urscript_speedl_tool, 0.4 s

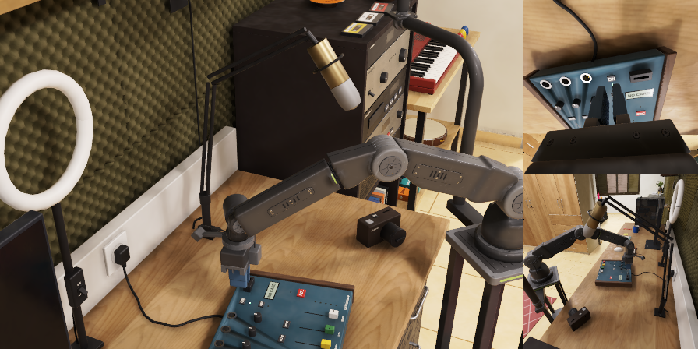R -64 955 1184, 0 100 0, 26 0 97, 10. Camera 1817, -1 50 87, 100 2 0

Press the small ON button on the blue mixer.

speedl(in_tool([0.000, 0.000, -0.164, 0.00, 0.01, 0.00]), a=5)
rq_move(70)
